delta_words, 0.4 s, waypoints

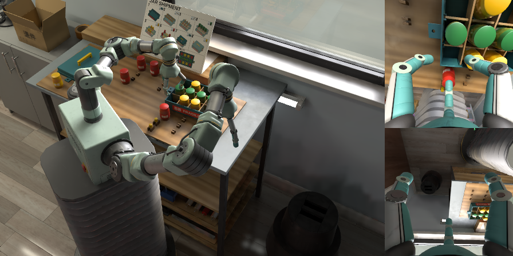R 81 1065 1026, 0 100 0, -53 0 85, 142, tips 0 -82 147, 71 41 147, -71 41 147. L -130 1329 1562, 1 100 0, 99 -1 13, 69, tips 0 43 146, 37 -21 146, -37 -21 146. Base. Camera 2340, -2 72 70, 100 2 0

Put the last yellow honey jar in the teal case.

R right 0 tipaway 0 L left 157 away 67 ccw 21t500500500i500500500m500500500 B500500500
